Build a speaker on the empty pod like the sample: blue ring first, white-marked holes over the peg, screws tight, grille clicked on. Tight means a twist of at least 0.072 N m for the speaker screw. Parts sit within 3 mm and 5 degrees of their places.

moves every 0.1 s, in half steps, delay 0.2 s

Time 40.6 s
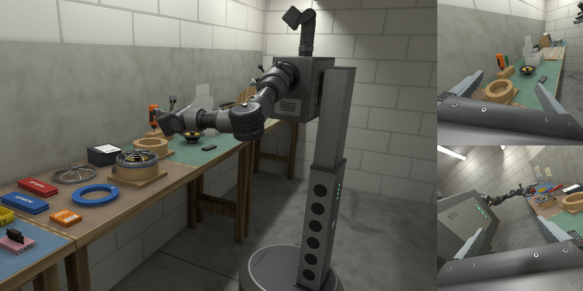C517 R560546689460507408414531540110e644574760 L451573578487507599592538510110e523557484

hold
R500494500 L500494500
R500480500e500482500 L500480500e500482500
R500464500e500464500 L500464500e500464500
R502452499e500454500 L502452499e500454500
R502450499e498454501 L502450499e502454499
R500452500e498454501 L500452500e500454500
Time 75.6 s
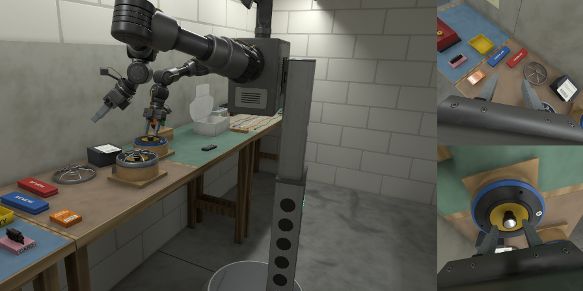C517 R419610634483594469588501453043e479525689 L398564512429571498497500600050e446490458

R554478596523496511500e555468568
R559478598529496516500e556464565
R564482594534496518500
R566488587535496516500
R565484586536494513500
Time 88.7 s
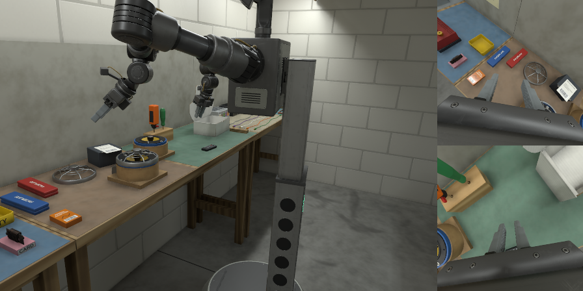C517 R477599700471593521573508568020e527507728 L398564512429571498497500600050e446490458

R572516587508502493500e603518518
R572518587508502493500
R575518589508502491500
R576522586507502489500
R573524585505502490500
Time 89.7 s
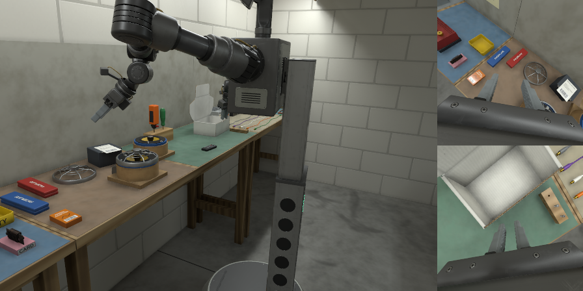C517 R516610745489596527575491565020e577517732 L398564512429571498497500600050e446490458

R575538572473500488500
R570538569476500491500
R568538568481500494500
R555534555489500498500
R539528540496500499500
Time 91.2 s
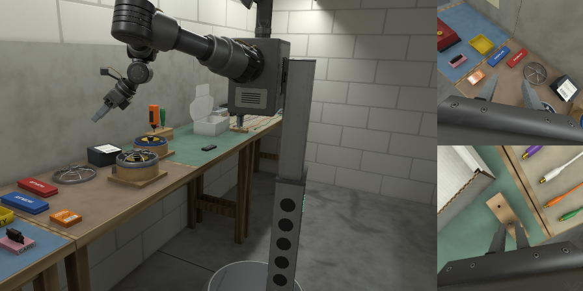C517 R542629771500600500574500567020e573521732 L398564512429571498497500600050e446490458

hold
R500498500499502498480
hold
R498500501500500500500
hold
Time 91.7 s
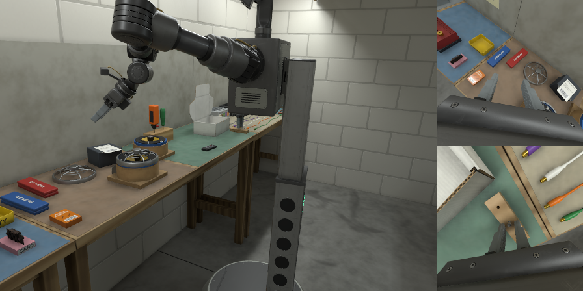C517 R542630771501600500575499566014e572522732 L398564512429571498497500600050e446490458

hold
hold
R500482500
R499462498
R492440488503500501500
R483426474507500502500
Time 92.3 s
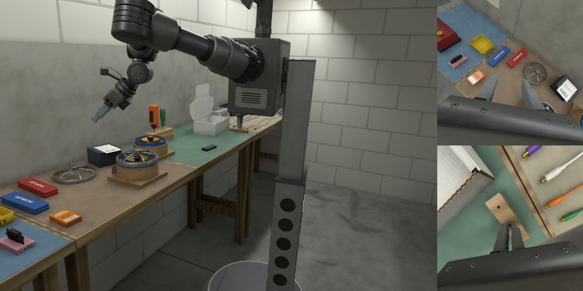C517 R542629771500600500575500567008e572521732 L398564512429571498497500600050e446490458

R464426457516500503500
R446434442523500505500
R432448437526500508500
R425460435527500510500
R418470433525500512500
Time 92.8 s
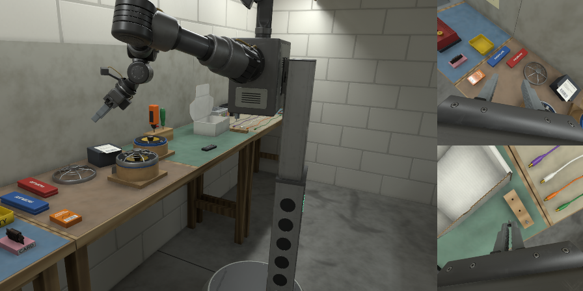C517 R535612763498599511575494566008e585519730 L398564512429571498497500600050e446490458

R416476434522498516500
R413478432516498516500
R413482430510498516500
R413486430502498512500
R411488431497498510500
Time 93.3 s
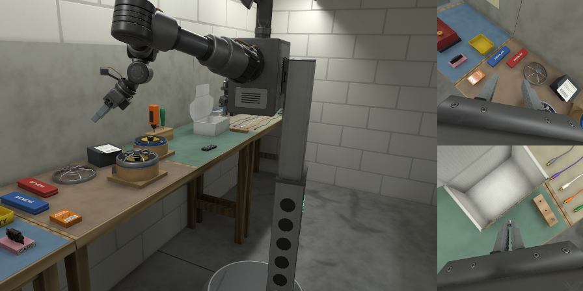C517 R513603746486594532575489565008e579517731 L398564512429571498497500600050e446490459

R411490431492498509500
R412492433492498509500
R411492431492498509500
R411492431492498509500
R411494431492498509500
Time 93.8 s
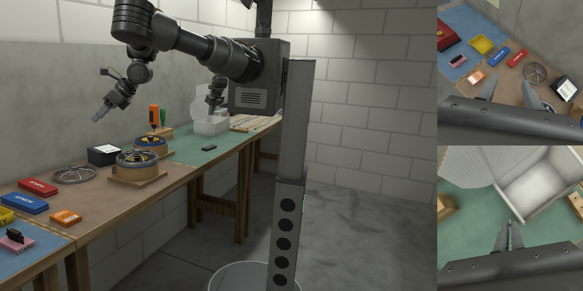C517 R490600727477592530575498566008e556516734 L398564512429571498497500600050e446490459

R411496431492496509500e408494485
R410498429492496509500e411494475
R411498431492498509500e413498473
R413500430492498507500e413500468
R415498430492498507500
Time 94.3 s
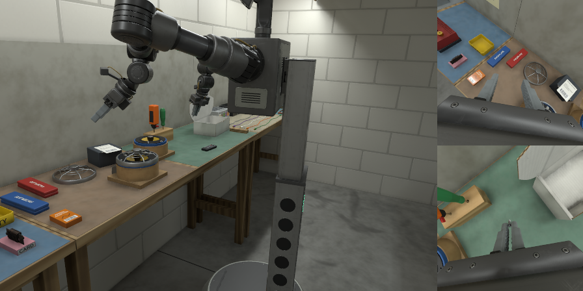C517 R466599709469592523573508568008e531514729 L398564512429571498497500600050e446490459

R414498428492498509500
R416500427492498507500
R418502427492498503500
R419504424491498499500
R422506421489498491500
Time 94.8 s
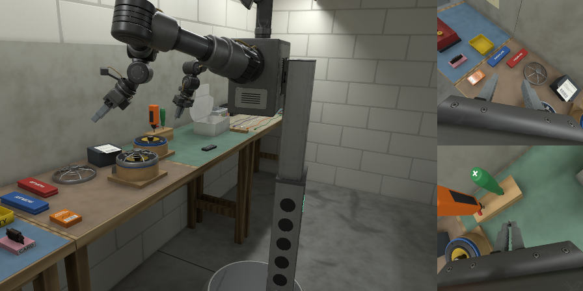C517 R443599690463591516572517568008e509516720 L398564512429571498497500600050e446490458

R425508418486498484500
R429510416488498477500
R436510416488500472500e410498391
R439512415492500469500e406492367
R442512412493500468500e412492342
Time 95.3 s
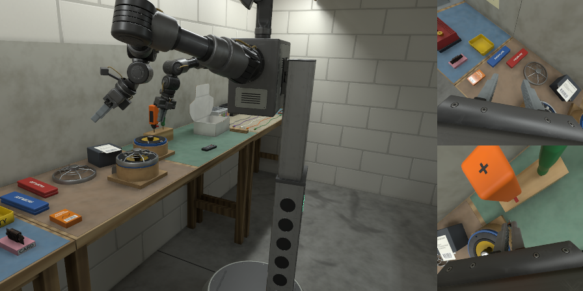C517 R423601669473596506572516567008e487517700 L398564512429571498497500600050e446490459

R447514412495500474500e425498331
R453514417497500480500e446510322
R463510436e469518360
R477508457
R490506482500502500500
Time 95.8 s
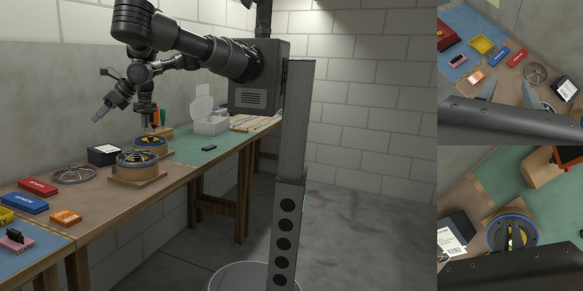C517 R408605646499600500574501567008e466517659 L398564512429571498497500600050e446490459

R499506496
hold
hold
hold
R500502500
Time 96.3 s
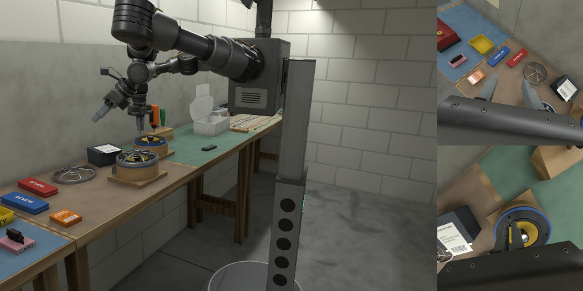C517 R405607640500600500575500566008e465521646 L398564512429571498497500600050e446490459

R499508503
R499512503
R498512501
R500512500
R500512500
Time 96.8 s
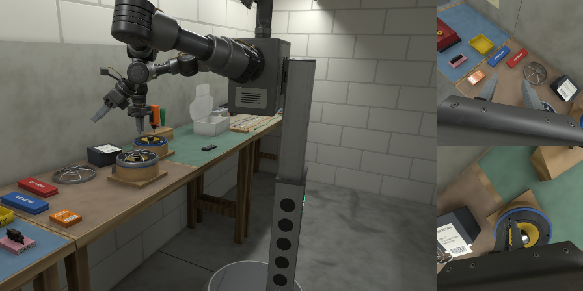C517 R405608640500600500575500566008e465522645 L398564512429571498497500600050e446490458

R500512500
R500510500
R500510500
R500512500
R500512500
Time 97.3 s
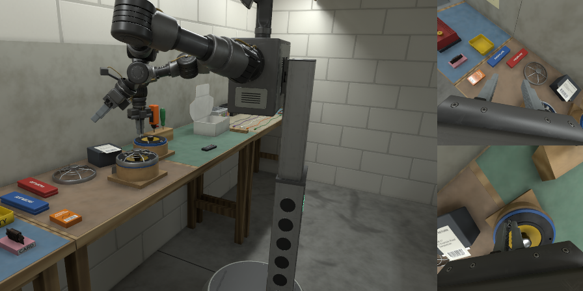C517 R405611640500600500575500566008e465524643 L398564512429571498497500600050e446490458

R500512500
R502510499
hold
R501500502
hold
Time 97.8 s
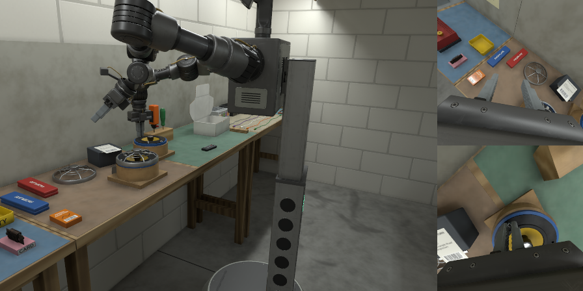C517 R405614640500600500575500566008e465527642 L398564512429571498497500600050e446490458

hold
R500500500500500500512
hold
hold
hold
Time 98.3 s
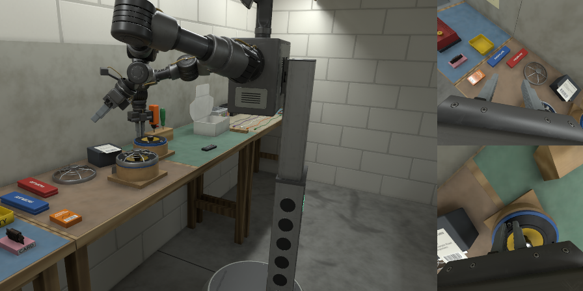C517 R405614640500600500575500566019e465527642 L398564512429571498497500600050e446490458

R501494502
R501484504
R507478514
R518478534501500502500
R529480555501500508500
R539478571501500515500
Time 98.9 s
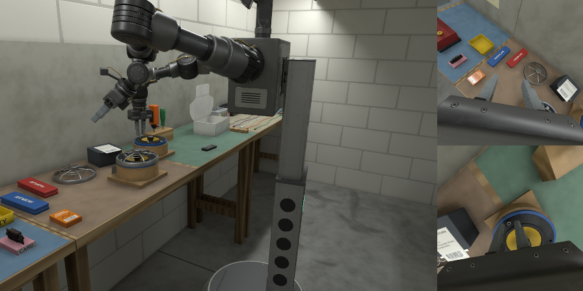C517 R405612641500600500575500566020e465524645 L398564512429571498497500600050e446490458

R545476577501500521500
R555476581505498528500
R563478580508498531500
R569482578508500531500
R571484577510500528500
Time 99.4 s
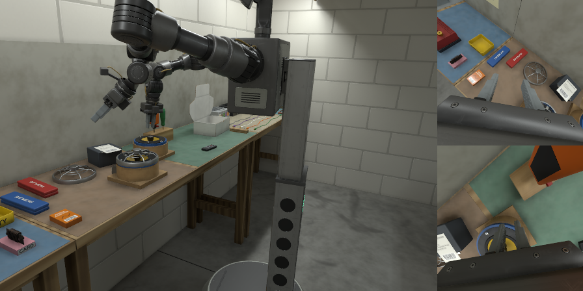C517 R415606660485599503574510566020e476517685 L398564512429571498497500600050e446490458

R577488577512500521500
R581490576513500514500
R584494573511502507500
R588496571508502499500
R589498569508502493500
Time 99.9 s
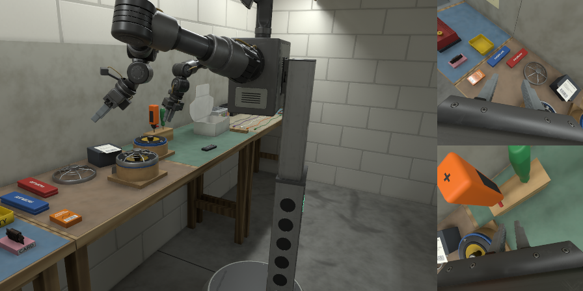C517 R434602680462592513571520568020e500515713 L398564512429571498497500600050e446490458

R591500568508502491500
R592502566508502491500e574490538
R592504566508502491500e579494534
R593504563508502491500e582498531
R593506563508502491500e587504527
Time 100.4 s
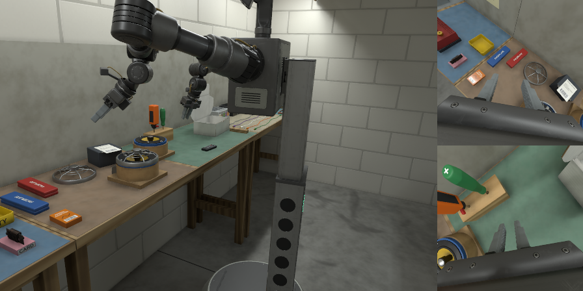C517 R458601699466592520573512568020e521514725 L398564512429571498497500600050e446490458

R593508563508502491500e590502522
R595512563508502491500
R593512563508502491500
R595514561505502490500
R593516563505502490500
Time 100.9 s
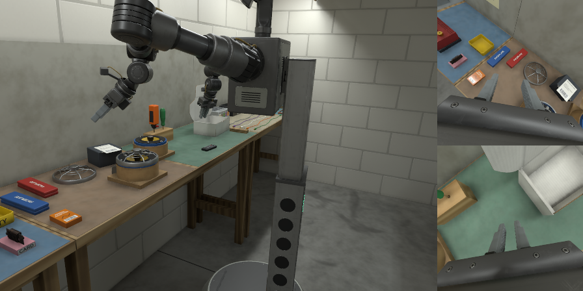C517 R483603716473593527574502567020e545515732 L398564512429571498497500600050e446490458

R593518561508502491500
R593518561505504490500
R593520561500504487500
R591524562493502486500
R591526562487500486500
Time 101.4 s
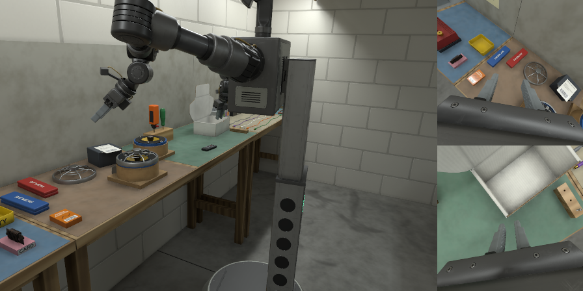C517 R508607732482593532575492565020e571517733 L398564512429571498497500600050e446490458

R589528563480500486500
R586530561476500485500e544506485
R582532561473500488500e526508491
R578534562474502492500
R571534565479502494500
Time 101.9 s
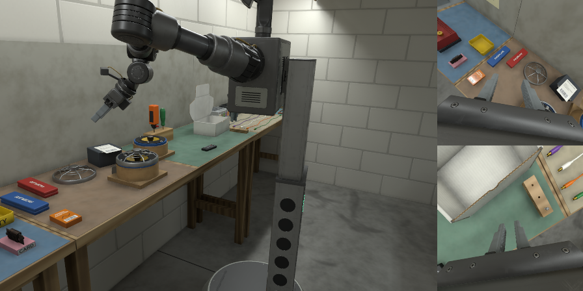C517 R532615748495598519574491566020e588518729 L398564512429571498497500600050e446490458

R564534563484500497500
R548530553491500499500
R529524536496500499500
R513512519
hold
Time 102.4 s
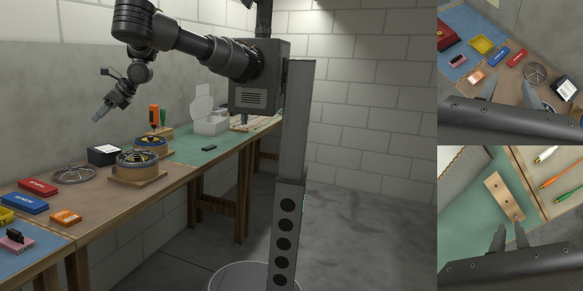C517 R549624764499600500575500567020e587520729 L398564512429571498497500600050e446490458

R500500500502500499500
hold
hold
R501510497
R501520497
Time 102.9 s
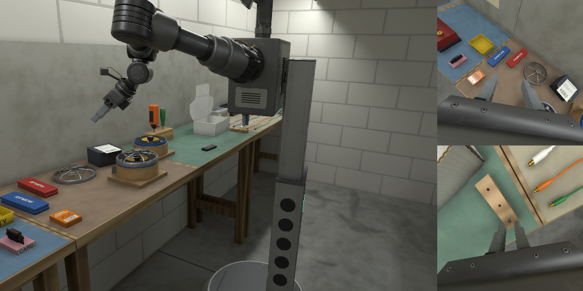C517 R551625767500600500575500567020e585520730 L398564512429571498497500600050e446490458

R499522498
R500520500
R500514500
hold
hold
